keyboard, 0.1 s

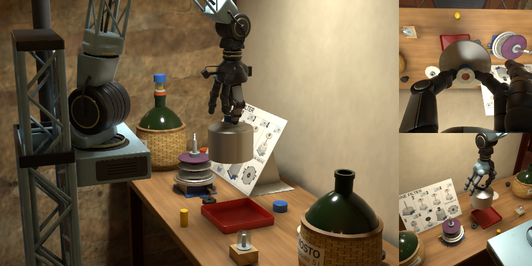R 99 438 1782, -1 100 1, -33 -1 94, 34, tips 0 -30 175, 30 95 176, 0 27 178, -30 99 175. Camera 774, 0 27 96, 100 0 0

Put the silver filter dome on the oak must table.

> d11 f11 s20 x14
